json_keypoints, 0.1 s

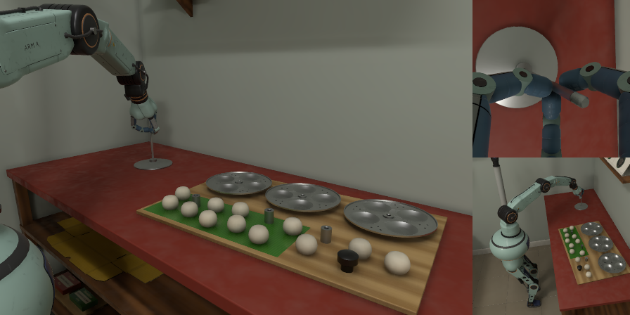R 665 491 130, 45 32 -84, 78 -60 19, 7, tips 0 -8 132, 15 8 133, -8 5 132. Base. Camera -65 -573 362, 72 64 -26, 66 -75 -1
{"arm": {"points": [611.9, 452.2, 230.1, 654.9, 498.6, 127.2, 675.8, 482.6, 132.2], "thumb": [0.0, -8.0, 132.1], "index": [15.0, 8.2, 133.4], "middle": [-7.7, 4.7, 132.0]}, "base": [0.0, 0.0, 0.000]}

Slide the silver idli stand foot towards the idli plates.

{"arm": {"points": [589.4, 433.6, 233.2, 632.0, 475.7, 128.7, 647.7, 463.8, 132.2], "thumb": [0.0, -4.3, 129.5], "index": [5.0, 4.2, 127.4], "middle": [-2.7, 1.8, 129.0]}, "base": [-0.1, -0.1, 0.000]}
